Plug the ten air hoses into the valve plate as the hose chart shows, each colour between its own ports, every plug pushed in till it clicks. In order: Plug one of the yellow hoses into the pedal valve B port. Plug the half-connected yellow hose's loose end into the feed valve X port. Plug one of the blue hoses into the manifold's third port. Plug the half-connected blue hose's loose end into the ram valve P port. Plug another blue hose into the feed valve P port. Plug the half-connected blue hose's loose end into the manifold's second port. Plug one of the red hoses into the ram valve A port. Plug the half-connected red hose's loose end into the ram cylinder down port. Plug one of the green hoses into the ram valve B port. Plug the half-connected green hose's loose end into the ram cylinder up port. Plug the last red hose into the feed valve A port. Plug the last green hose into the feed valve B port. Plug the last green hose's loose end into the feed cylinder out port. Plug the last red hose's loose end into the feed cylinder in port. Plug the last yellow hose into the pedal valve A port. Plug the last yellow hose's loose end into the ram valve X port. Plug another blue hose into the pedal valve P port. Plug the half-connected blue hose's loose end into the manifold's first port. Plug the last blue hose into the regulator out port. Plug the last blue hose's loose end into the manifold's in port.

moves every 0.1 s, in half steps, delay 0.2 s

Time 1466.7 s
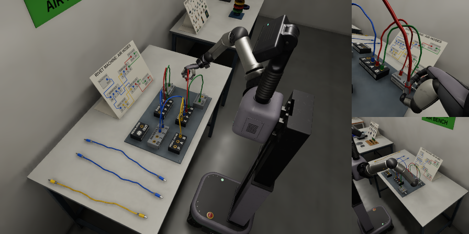C549 R531748545473582449405484525003t517527592i516548592m506537553r492536547e590658528

R586502444459528504500e561494510
R590506453461528503500
R585510466462528501500
R574516476466524499500
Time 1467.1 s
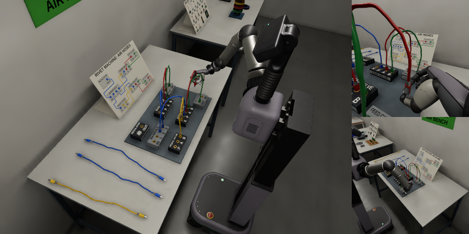C549 R544748535462567436410490543003t517527592i516548592m506537553r492536547e601656530

R555522486473518498500
R537528492480510498500
R518522497t500526477
R508512498
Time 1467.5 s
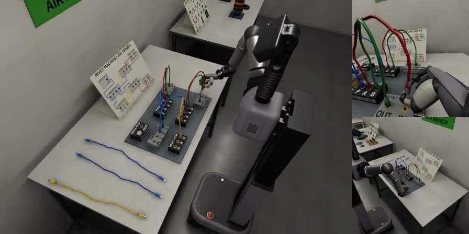C549 R555752532454555431416499555003t517527592i516548592m506537553r492536547e606659531

hold
hold
hold
hold
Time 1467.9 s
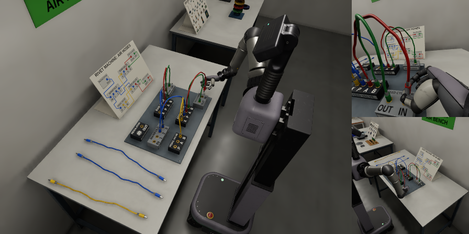C549 R556753532454555430416500555003t516527591i516548592m506537553r492536547e607661532

hold
R498500499
hold
R498500499
